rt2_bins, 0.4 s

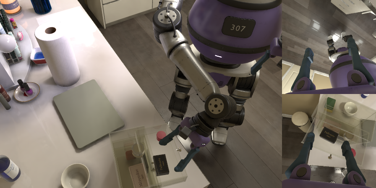R 714 -146 193, 47 -48 -74, -76 -64 -7, 81. L 414 109 314, 0 0 -100, 0 -100 0, 100. Camera 1039 -147 892, -59 -17 -79, -27 96 -1

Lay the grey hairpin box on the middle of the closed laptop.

0 141 114 107 128 128 128 48 128 128 128 128 128 128 0
